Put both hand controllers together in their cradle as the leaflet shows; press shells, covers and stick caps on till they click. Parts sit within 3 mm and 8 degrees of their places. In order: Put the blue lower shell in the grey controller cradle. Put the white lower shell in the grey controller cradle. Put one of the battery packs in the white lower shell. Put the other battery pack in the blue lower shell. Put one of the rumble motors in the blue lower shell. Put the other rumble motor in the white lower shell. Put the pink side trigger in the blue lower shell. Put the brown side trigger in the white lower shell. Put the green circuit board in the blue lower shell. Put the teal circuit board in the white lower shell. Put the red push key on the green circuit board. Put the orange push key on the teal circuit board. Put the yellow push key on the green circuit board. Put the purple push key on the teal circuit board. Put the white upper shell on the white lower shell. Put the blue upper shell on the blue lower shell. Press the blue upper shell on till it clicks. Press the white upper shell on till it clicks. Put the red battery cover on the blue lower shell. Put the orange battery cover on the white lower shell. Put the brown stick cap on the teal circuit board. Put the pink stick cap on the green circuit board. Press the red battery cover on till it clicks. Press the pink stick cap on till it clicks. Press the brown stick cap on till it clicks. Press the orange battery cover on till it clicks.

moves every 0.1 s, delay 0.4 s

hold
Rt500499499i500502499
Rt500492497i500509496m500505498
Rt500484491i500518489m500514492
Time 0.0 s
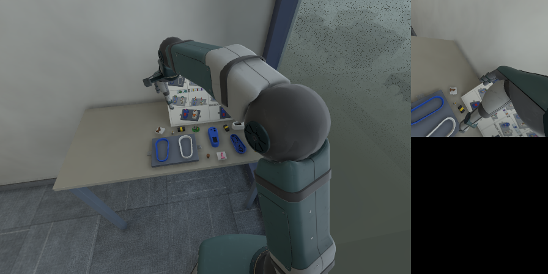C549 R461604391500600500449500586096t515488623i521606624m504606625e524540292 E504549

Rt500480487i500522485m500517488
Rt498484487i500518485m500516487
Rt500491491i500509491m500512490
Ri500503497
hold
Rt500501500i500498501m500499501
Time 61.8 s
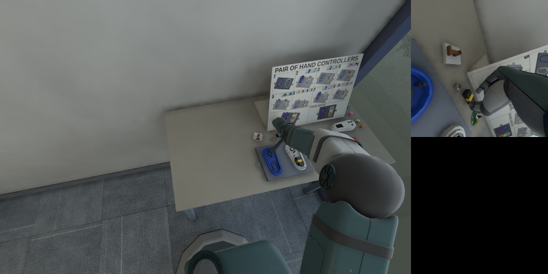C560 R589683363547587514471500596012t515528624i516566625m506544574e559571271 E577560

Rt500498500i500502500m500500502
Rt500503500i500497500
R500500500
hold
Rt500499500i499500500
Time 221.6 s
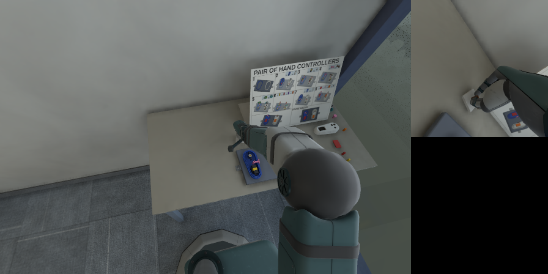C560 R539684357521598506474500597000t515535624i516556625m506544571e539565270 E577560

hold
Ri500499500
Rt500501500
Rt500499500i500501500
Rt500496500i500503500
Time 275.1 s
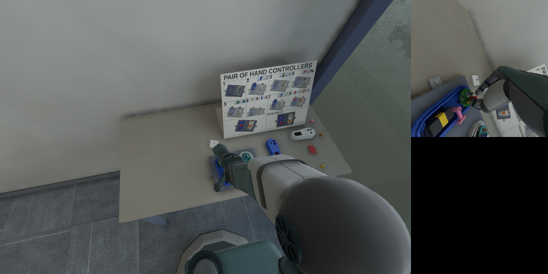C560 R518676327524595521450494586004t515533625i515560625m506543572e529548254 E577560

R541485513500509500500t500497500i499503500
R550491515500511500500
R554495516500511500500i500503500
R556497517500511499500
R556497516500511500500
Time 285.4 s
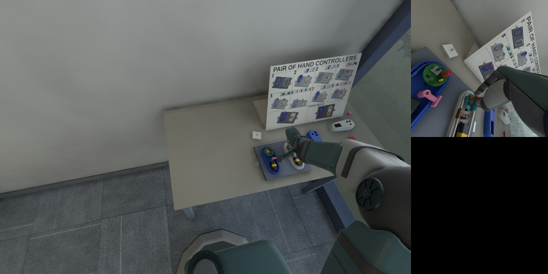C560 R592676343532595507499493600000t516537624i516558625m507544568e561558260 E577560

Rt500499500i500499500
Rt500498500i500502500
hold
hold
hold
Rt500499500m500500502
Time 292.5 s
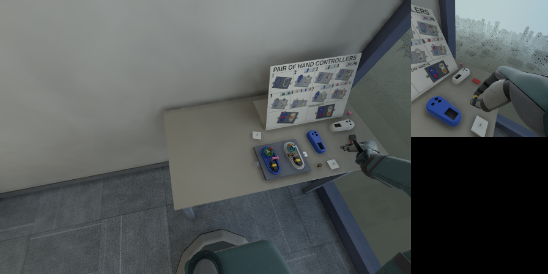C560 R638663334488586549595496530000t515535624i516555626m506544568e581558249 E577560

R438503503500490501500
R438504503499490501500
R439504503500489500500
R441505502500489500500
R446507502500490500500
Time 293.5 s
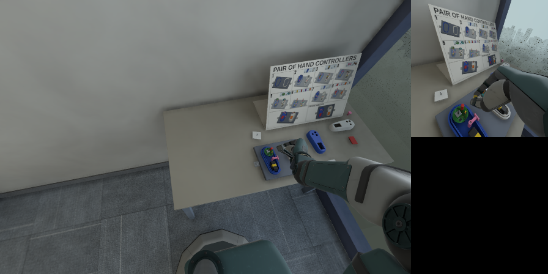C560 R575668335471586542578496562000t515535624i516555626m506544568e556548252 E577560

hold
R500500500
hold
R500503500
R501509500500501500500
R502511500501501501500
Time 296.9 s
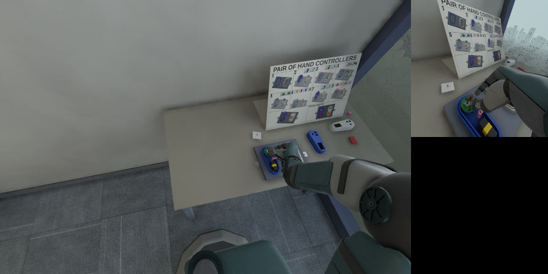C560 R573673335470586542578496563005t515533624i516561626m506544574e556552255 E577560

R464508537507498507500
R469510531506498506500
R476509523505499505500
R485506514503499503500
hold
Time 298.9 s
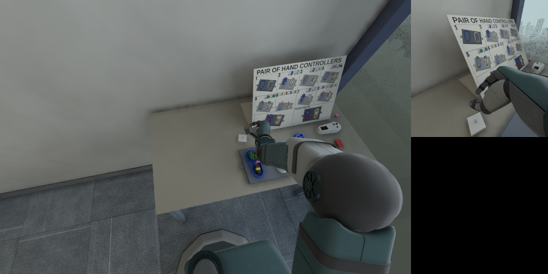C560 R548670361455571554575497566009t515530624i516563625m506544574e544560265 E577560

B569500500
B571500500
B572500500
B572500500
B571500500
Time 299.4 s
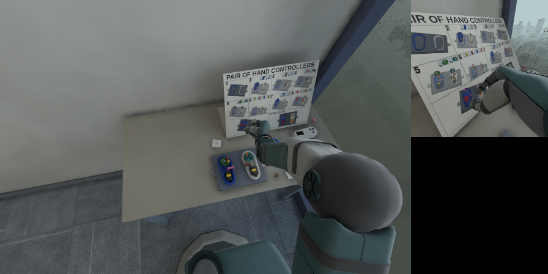C560 R548670361455571554575497566009t515530624i516563625m506544574e542560265 E577560

B569500500
B567500500
B564500500
B560500500
B555500500
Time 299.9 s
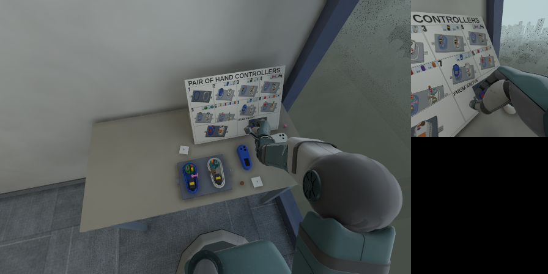C560 R548670361455571554575498566009t515530624i516563625m506544574e546560266 E577560

B550500500
B544500500
B537500500
B531500500
B524500500
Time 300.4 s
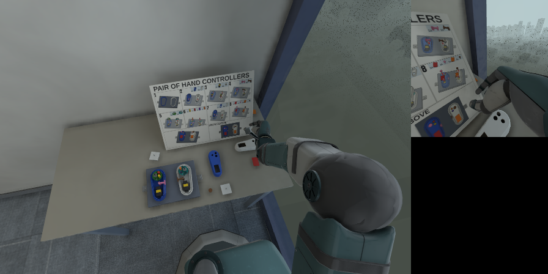C560 R548670361455571554575498566009t515530624i516563625m506544574e543560265 E577560

B516500500
B508500500
hold
hold
hold
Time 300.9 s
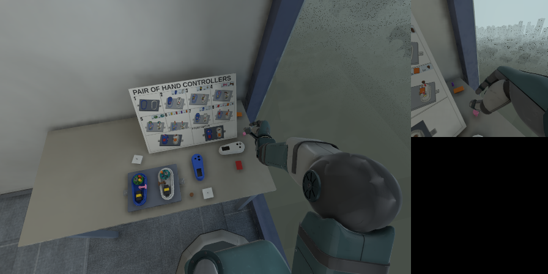C560 R547670361455571554575498566009t515530624i516563625m506544574e544560266 E577560

hold
R498497509
R496494521501500501500
R494492534501500502500
R492492543502499502500
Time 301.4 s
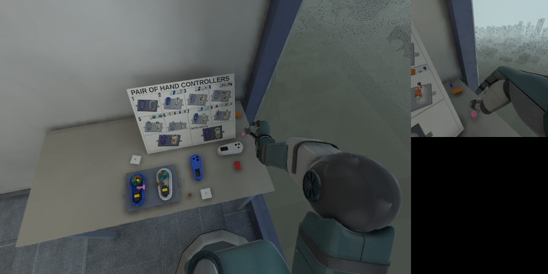C560 R548670361455571554575498566009t515530624i516563625m506544574e546560266 E577560

R491495550502499502500
R491502551502500502500
R493516540502500503500
R496529527503501502500
R498531513
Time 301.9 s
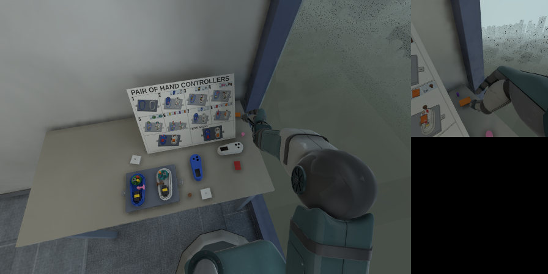C560 R544666378453569555575498566009t515530624i516563625m506544574e545565270 E577560

R500525504502501501500
R501514499501501501500
hold
hold
R500500500
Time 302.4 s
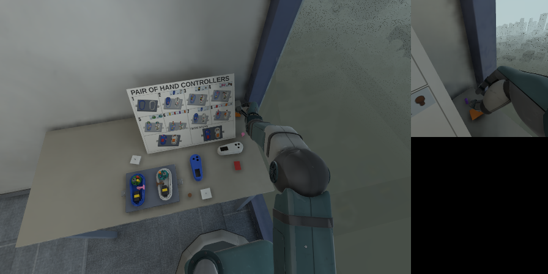C560 R541678394450565557575499566009t515530624i516563625m506544574e543585280 E577560

Rt500502500i499501500
R499501504t500505499i500498500m500500498
R497501508501500501500t500501500i500501500m500499500
R495503512t500499500i500500501
R494504515t500499500i500501500m500500501
R493505515500499500500t500503499i500497499m500500499
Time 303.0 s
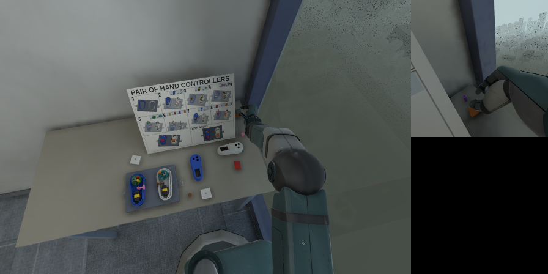C560 R541680394450565557575499566008t515531624i515563625m506544574e543586280 E577560

R493506514t500499500i500499500m500501500
R494507510501499500500t500499500
R495508507t500498501m500500501
R497508504
R499507501
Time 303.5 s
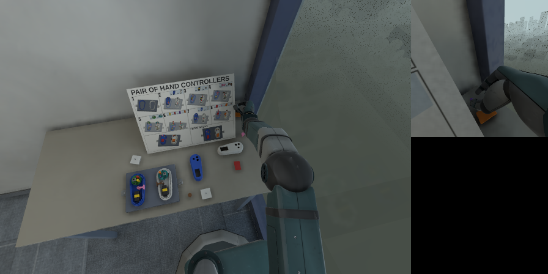C560 R538682401449564557574500567005t515533624i516562625m507543574e542593282 E577560

R500505500500500500500
R500504500
hold
hold
Rt500506500i500495500
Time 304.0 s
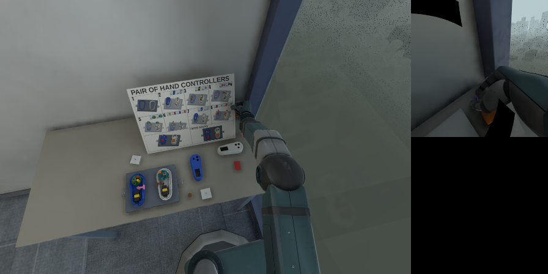C560 R536686404448564557574499567007t515531625i516563626m507544575e541600283 E577560

hold
Rt500506500i500494500
Rt501504499i501496499m500500499
Rt501504498i501495498m500500497
Rt500506498i501495498
Rm500500497
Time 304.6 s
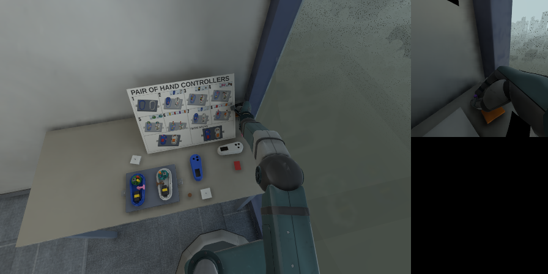C560 R536687404448564557574499567000t515536625i516559626m507544575e541601284 E577560

Rt500505499m500500497
Rm500500497
hold
R500497500
R501494499
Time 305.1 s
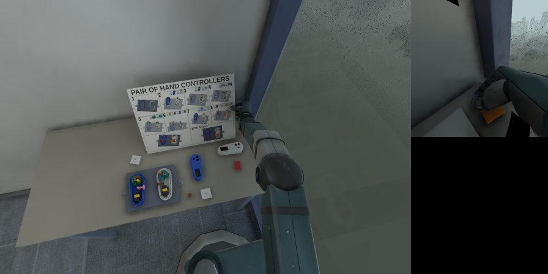C560 R536687404448564557574499567000t515537624i516557625m507544572e541601284 E577560

R503490497
R505487493
R509484481500501500500
R513484467500502500500
R514487458500503500500
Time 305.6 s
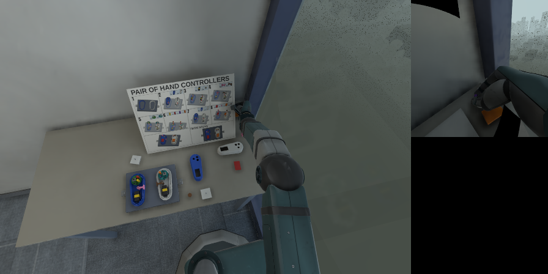C560 R536685404448564557574499567000t515537624i516557625m507544569e541600283 E577560

R513491455
R511494453499502500500
R510496452499502500500
R508498452500502500500
R507499451500502500500
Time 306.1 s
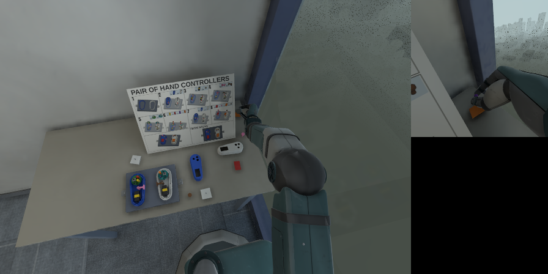C560 R542678391450563559576499565000t515537624i516557625m507544569e543584279 E577560

R507500451499502500500
R506503452499502500500
R505508455500502501500
R504513461500502501500
R502516475
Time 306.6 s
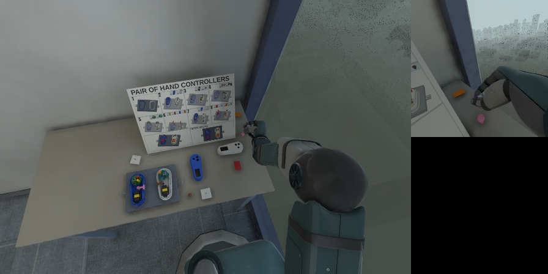C560 R548676365453564561579499562000t515537624i516557625m507544569e546568271 E577560

R501518487
R500512495500500500500t502505499i500496499m500500499
R500504499
hold
hold
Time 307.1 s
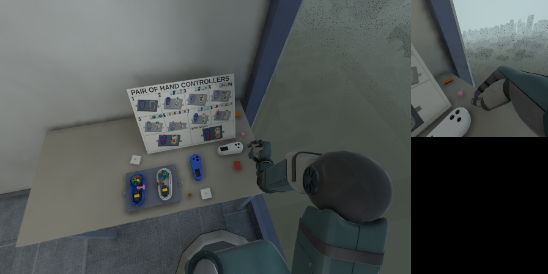C560 R550680344455564563581499559000t515537624i516557625m507544569e548565269 E577560

R500504500
R500508500
R500508500
R500505500
hold
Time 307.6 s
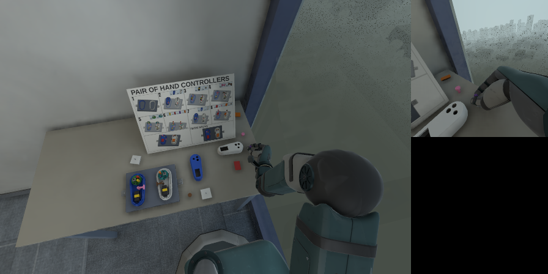C560 R551684343455564563581499559000t516537625i516557626m507544568e549567270 E577560

R500501500
hold
hold
Rt500503499i501496499
Rt500501500i500499500
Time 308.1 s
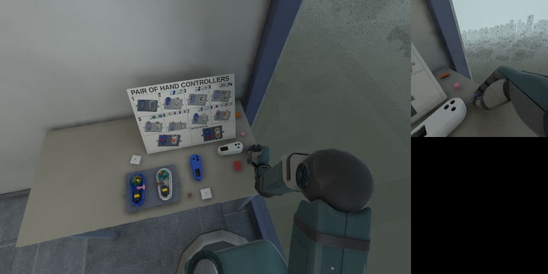C560 R550687343455564563581499559000t516537625i516557626m507544568e549570272 E577560

Rt500499500i500501500
Rt500497500i499503500
Rt500495500i499505500
hold
Ri500502500m500500502
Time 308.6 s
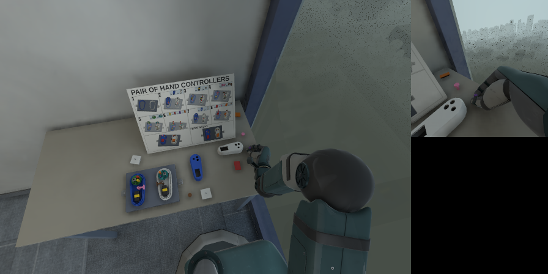C560 R550687343455564563581499559000t516537625i516558626m507544568e549570272 E577560

hold
Rm500501503
Rm500500502
Rm499500502
Rm499500502
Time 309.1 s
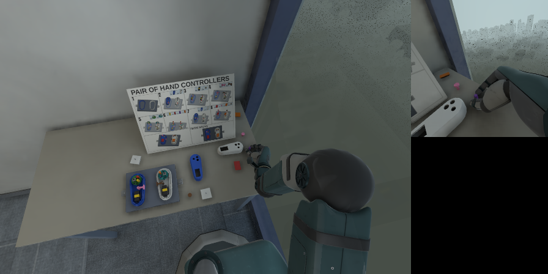C560 R550687343455564563581499559006t516532625i515562626m507544569e549570272 E577560

Rm500500502
Rm500500502
hold
R500498500
R500489500
R501480499499499498500
R504475496497494490500
R507475492494490480500t499498500i499502500
R514481485492487475500
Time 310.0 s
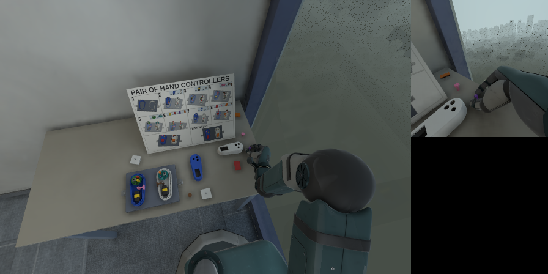C560 R550686343455564563581499559007t516532625i516562626m506544574e549570272 E577560

R520488478491486472500i500501500
R523494475491486472500
R522498475490485472500
R522502475489485472500
R523505475489484473500
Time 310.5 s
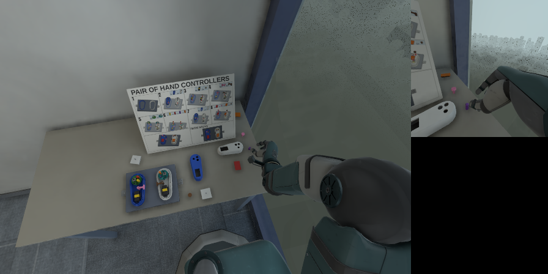C560 R556675338469581550568482571009t515530625i515564626m506544574e550557263 E577560

R521507477490485475500
R519507479490486478500
R515506483491489482500
R512504487494492487500
R507503493497496493500
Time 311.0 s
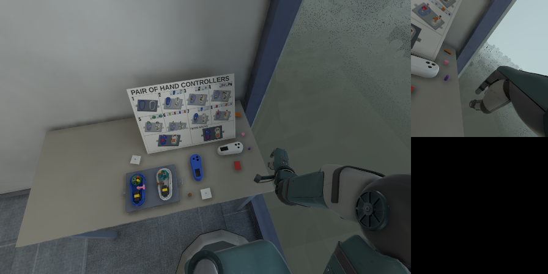C560 R569676323504596529532471590009t515530625i515564626m506544574e554551255 E577560

hold
hold
hold
R500499500500500500500 B500500505
B500500517
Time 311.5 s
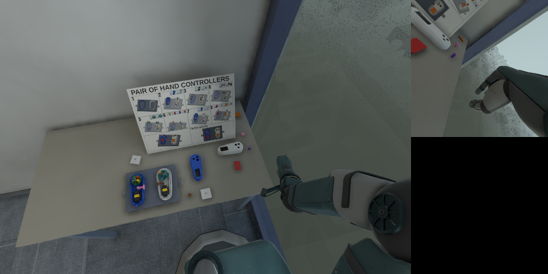C560 R576679316524595521510476597009t515530625i515564626m506544574e556550254 E577560

R499500500 B500500535
B500500551
R499500500 B500500561
B500500563
B500500559
B500500549
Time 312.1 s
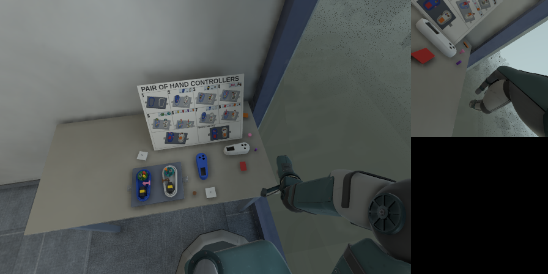C560 R576679316524595521510476597009t515530625i515564626m506544574e557550253 E577560

B500500534
B500500516
R501500500
hold
hold
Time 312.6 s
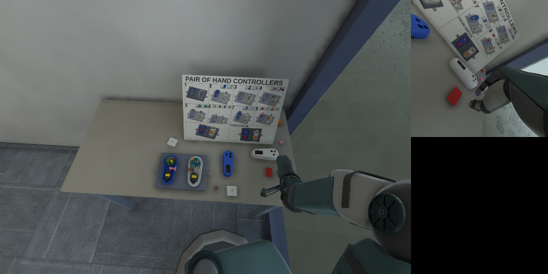C560 R576679316524595521510476597009t515530625i515564626m506544574e557550253 E577560

hold
R504498503499498498500
R508497507498497495500
R513495512496495492500
R517494516495493490500
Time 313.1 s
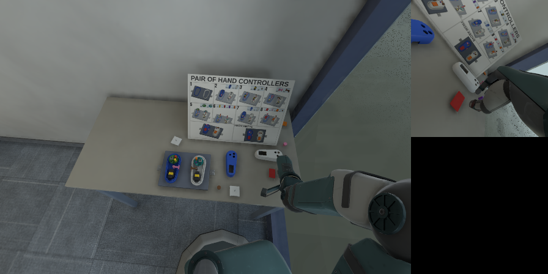C560 R576679316524595521510476597009t515530625i515564626m506544574e556550254 E577560

R519495519494492489500
R520498519494491488500
R520501518494491488500
R517505515495492490500
R511509509496494493500
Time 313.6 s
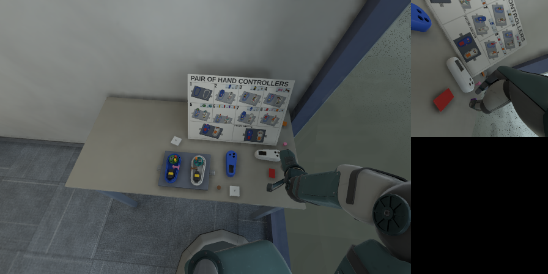C560 R583677322534592517499482598009t515530625i515564626m506544574e557550253 E577560

R504512503497496496500
R500507501499498498500
R500502500
hold
hold
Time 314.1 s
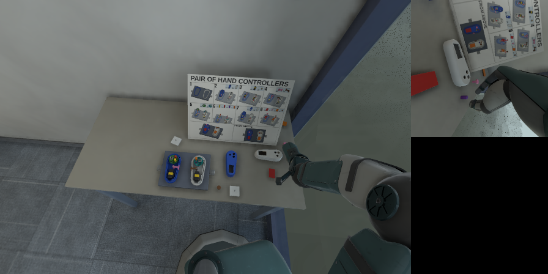C560 R591679330547587514483493598009t515530625i515564626m506544574e560554257 E577560

R499507500t500503499i500498499
R499513499i500498500
R500513499t500502500
R501509500
R500506500
hold
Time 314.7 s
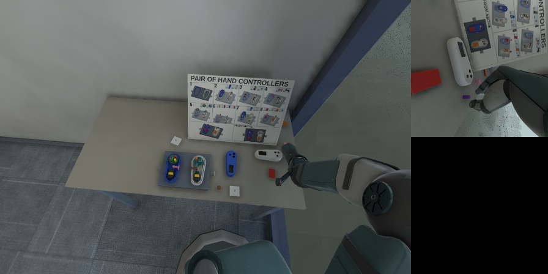C560 R591682330548587514481494598008t515530625i516563625m506544574e561556259 E577560

R500501500
Rt500505500i500494500
hold
Rt500502499i500497499
Rt500505498i501495498m500499498
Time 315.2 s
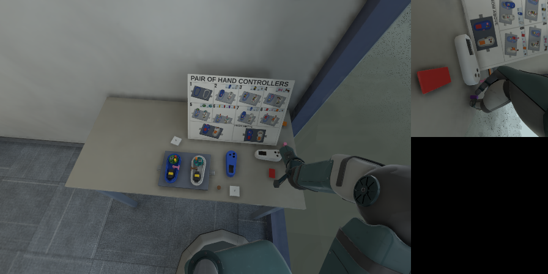C560 R591686329548587514482494598006t515532625i516562626m506544574e562560261 E577560

Rm500500497
Rm500500497
Rm500500497
Rm500500497
Rt501504499
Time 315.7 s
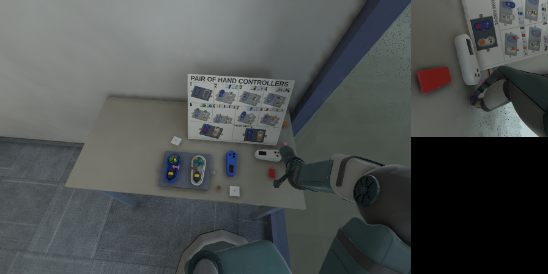C560 R591686330548586514482494598000t515536624i516557625m506544574e562560261 E577560

R500498500
R500488500
R499476499
R494463500500499500500
R486456502501497500500
R470463504501494500500
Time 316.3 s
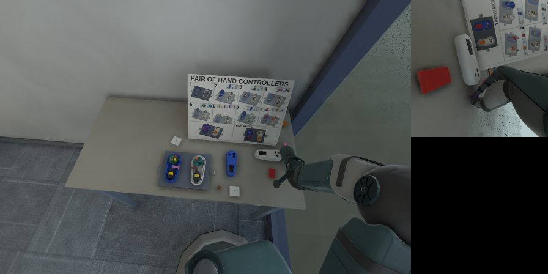C560 R591686330548586514482494598000t515536624i516556625m506544569e562560261 E577560

R454475507501491500500
R446486509500489500500
R442492508500488501500
R440496507501488501500
R440497505501488501500
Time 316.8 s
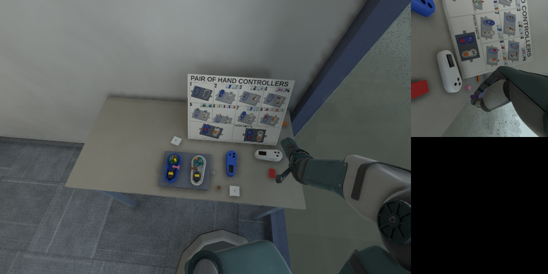C560 R584668331547586518477493597000t515536624i516556625m506544569e555547251 E577560

R439499502501488501500
R439500499501488501500
R439500496501488501500
R439500494500488501500
R440502490500487501500
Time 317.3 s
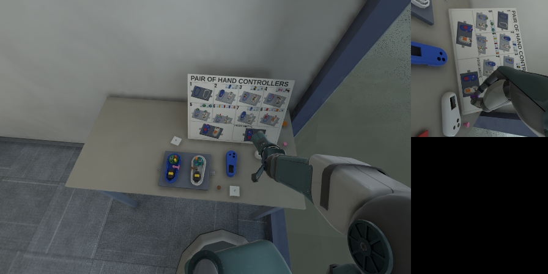C560 R554663335542586528457492590000t515536624i516556625m506544569e543544249 E577560

R440503487501487501500
R441503485501488501500
R442504484500488501500
R444506483500488501500
R449508485500489501500
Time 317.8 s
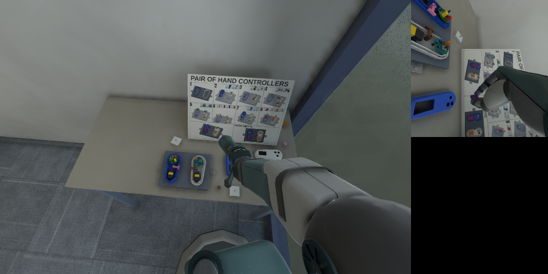C560 R523663332534586538438491578000t515536624i516556625m506544569e532543248 E577560

R465514490500493501500
R481518494500496501500
R492512497
R497504499
hold
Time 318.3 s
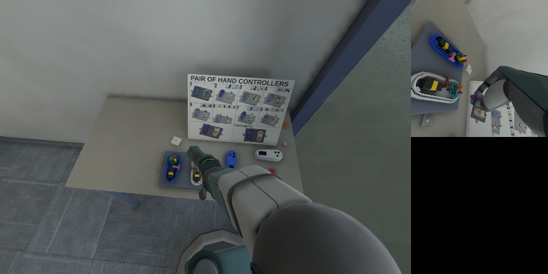C560 R492667324523586545421489561000t515536624i516556625m506544569e519546248 E577560

hold
R500506499500499499500
R500511499501498498500
R499510500
R499507500
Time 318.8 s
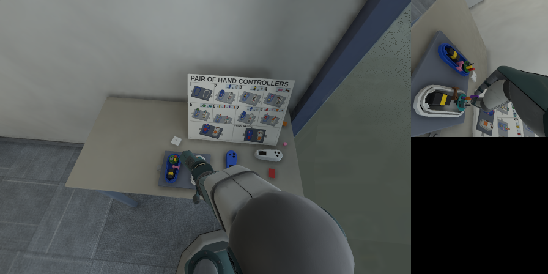C560 R488671323522586546420489559000t515536624i516556625m506544569e517548250 E577560

R500504499
R500503499
R501503500
hold
hold
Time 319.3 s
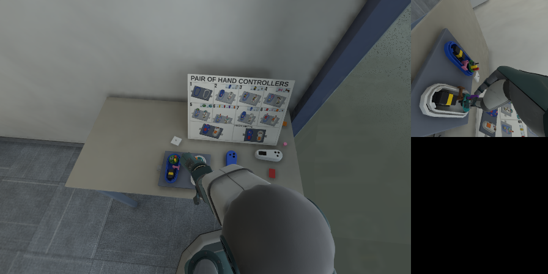C560 R488675323523585547419490558000t515536624i516556625m506544569e515550252 E577560

hold
hold
hold
Rt500502500i500498500
Rt499500500i500499500
